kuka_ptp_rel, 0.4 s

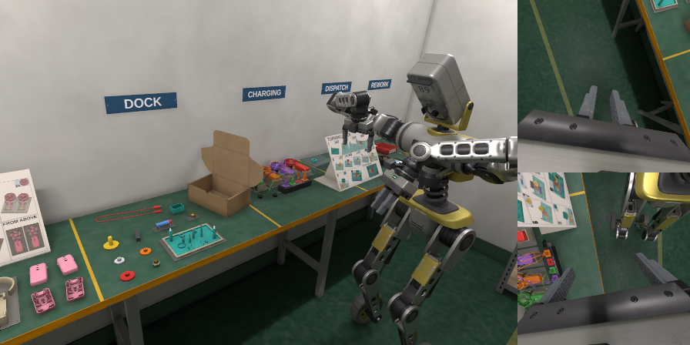R joints 124 67 -90 136 -48 108 58, 223 -238 1101, -19 -5 -98, -29 96 0, 110. L joints 131 44 -125 121 -92 56 59, 454 142 1041, 45 -15 -88, -30 -95 0, 25. Torso joints 407. Base. Camera 1168 742 1507, -40 -83 -40, -91 42 5

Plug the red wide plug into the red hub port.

R: PTP_REL {A1 0.02, A2 0.25, A3 0.04, A4 0.03, A5 0.02, A6 0.18, A7 -0.14}
L: PTP_REL {A1 -0.11, A2 -0.15, A3 0.05, A4 -0.21, A5 0.04, A6 -0.03, A7 -0.04}
SET_base({forward -1.3, left -0.2, turn_left 1.67})
